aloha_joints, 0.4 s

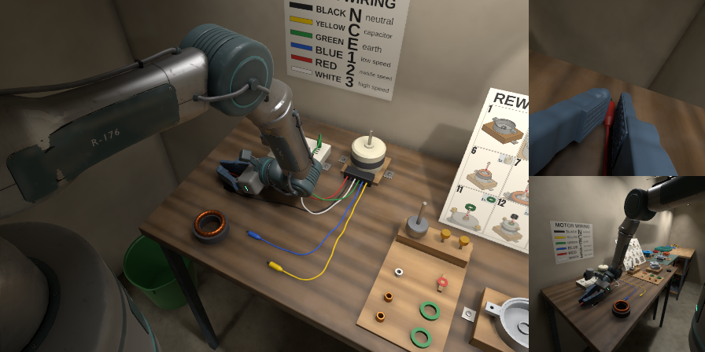R joints 4 90 71 73 74 15, 568 196 842, -12 93 -35, 99 15 6, 9. Torso joints 383. Camera 126 -402 1557, 48 50 -72, 65 -75 -8
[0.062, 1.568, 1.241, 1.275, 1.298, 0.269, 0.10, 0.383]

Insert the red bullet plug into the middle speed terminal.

[0.041, 1.362, 1.420, 1.220, 1.097, 0.315, 0.00, 0.384]
